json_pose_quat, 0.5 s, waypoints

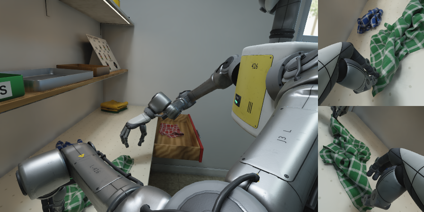R 535 -126 923, 8 4 -100, 92 39 9, 44, tips 14 21 134, 25 80 136, 6 81 135, -11 81 131. L 686 217 875, 2 -3 -100, -57 82 -3, 0, tips 18 -48 132, 27 -57 137, 4 -51 134, -11 -51 131. Base. Camera 402 613 1313, 3 -96 -26, -100 -5 7
{"right": {"position": [0.535, -0.126, 0.923], "rotation": [0.024, 0.552, 0.833, 0.037], "gripper": 0.044, "thumb": [0.014, 0.021, 0.134], "index": [0.025, 0.080, 0.136], "middle": [0.006, 0.081, 0.135], "ring": [-0.011, 0.081, 0.131]}, "left": {"position": [0.686, 0.217, 0.875], "rotation": [0.005, -0.298, 0.955, -0.015], "gripper": 0.000, "thumb": [0.018, -0.048, 0.132], "index": [0.027, -0.057, 0.137], "middle": [0.004, -0.051, 0.134], "ring": [-0.011, -0.051, 0.131]}, "base": [0.000, 0.000, 0.000]}

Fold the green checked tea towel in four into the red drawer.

{"right": {"position": [0.535, -0.127, 0.923], "rotation": [0.025, 0.552, 0.832, 0.039], "thumb": [0.013, 0.021, 0.134], "middle": [0.006, 0.080, 0.135], "ring": [-0.011, 0.081, 0.132]}, "left": {"position": [0.650, 0.270, 0.870], "rotation": [0.006, -0.425, 0.905, -0.015], "thumb": [0.021, -0.078, 0.115], "index": [0.019, -0.033, 0.124], "middle": [0.005, -0.043, 0.129], "ring": [-0.011, -0.052, 0.131]}}
